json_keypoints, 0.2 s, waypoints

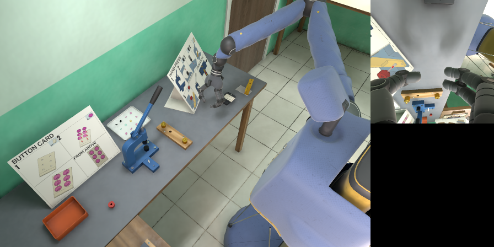R 664 -101 89, -12 39 -91, -99 -5 10, 46, tips 0 -35 159, 15 34 160, -15 34 160. Camera -38 702 1238, 47 -41 -78, -69 -73 -3
{"arm": {"points": [677.5, -147.4, 198.2, 696.7, -98.8, 85.2, 630.7, -102.4, 92.0], "thumb": [0.0, -35.1, 158.9], "index": [15.2, 33.9, 159.9], "middle": [-15.2, 33.8, 160.0]}}

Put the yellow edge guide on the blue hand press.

{"arm": {"points": [678.0, -193.5, 196.9, 696.3, -152.1, 80.9, 630.5, -159.3, 87.0], "thumb": [0.0, -35.0, 159.3], "index": [15.2, 33.2, 160.7], "middle": [-15.2, 33.9, 159.9]}}
